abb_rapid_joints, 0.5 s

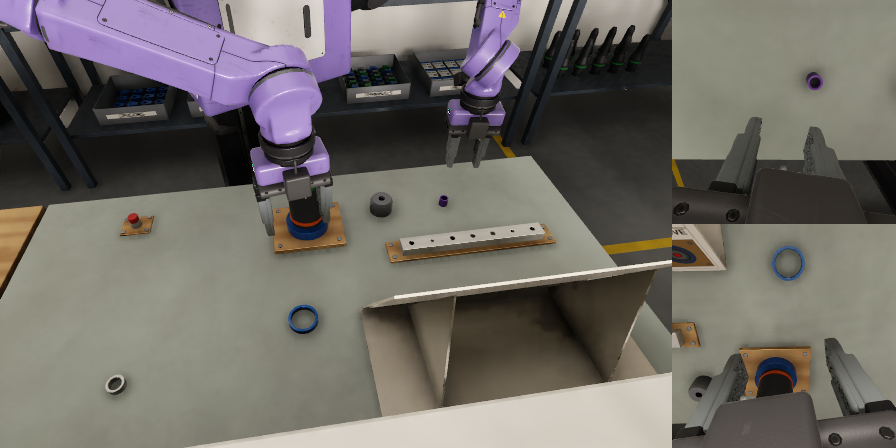R joints 133 36 48 114 -40 -78 96, 445 -144 171, -1 0 -100, -25 -97 0, 74. L joints 147 33 13 125 -47 -48 22, 410 254 92, 0 0 -100, -57 -82 0, 42. Torso joints 734. Base. Camera 838 -314 601, -59 36 -72, 53 85 -2
T_ROB_R: MoveAbsJ [132.5,36.1,48.0,114.0,-40.2,-78.4,96.1], vmax, fine, tool0;
T_ROB_R: g_MoveTo 74.4;
T_ROB_L: MoveAbsJ [147.5,32.9,12.6,124.9,-46.6,-47.7,22.0], vmax, fine, tool0;
T_ROB_L: g_MoveTo 42.2;
Set_torso [734.4];
Set_base [0.0,0.0,0.0];

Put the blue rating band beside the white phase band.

T_ROB_R: MoveAbsJ [115.9,34.5,45.0,100.2,-52.6,-69.1,85.7], vmax, fine, tool0;
T_ROB_L: MoveAbsJ [147.3,32.9,12.5,124.9,-46.7,-47.5,22.0], vmax, fine, tool0;
Set_torso [735.7];
Set_base [0.1,0.0,0.0];
